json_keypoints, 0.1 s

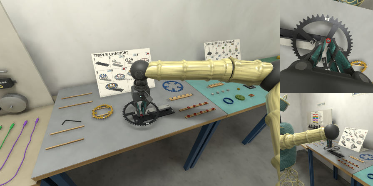R 601 28 929, 0 0 -100, -29 96 0, 14. Base. Camera 137 5 1384, 81 5 -59, 6 -100 0
{"arm": {"points": [600.6, 28.1, 1049.3, 606.0, 11.4, 929.3, 596.2, 44.4, 929.2]}, "base": [0.0, 0.0, 0.000]}

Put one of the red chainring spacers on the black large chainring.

{"arm": {"points": [600.7, 27.9, 1043.5, 605.5, 13.3, 923.6, 597.0, 42.0, 923.4]}}
